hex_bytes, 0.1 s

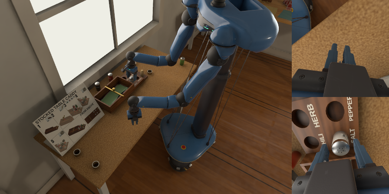R -108 1196 1315, 0 100 0, 83 0 -56, 60. L -68 1216 866, 0 100 0, -98 0 -20, 17. Base. Camera 2050, 1 74 67, 100 -1 0

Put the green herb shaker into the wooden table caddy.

8417FE79B8008008005DD800800800800800800D21800800800
